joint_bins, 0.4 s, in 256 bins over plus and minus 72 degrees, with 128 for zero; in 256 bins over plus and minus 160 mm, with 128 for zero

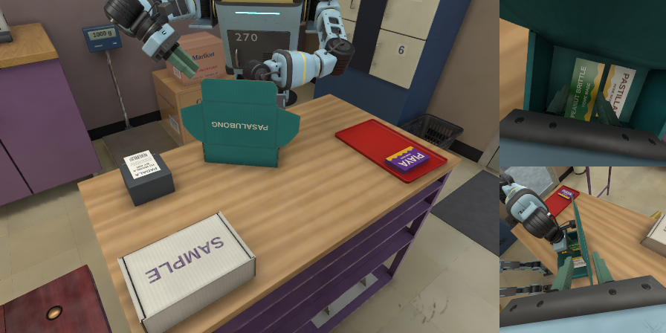R joints 122 19 -71 38 119 -89 -66, 681 -125 318, -1 71 -70, 100 -1 -2, 35. L joints 102 12 -80 74 64 -87 60, 599 36 64, 18 -1 -98, -1 -100 0, 48. Torso joints 387. Base. Camera 1449 122 624, -77 -9 -63, -12 99 0

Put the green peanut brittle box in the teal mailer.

128 128 128 128 128 128 128 82 124 127 123 123 126 135 127 105 128 128 128 128
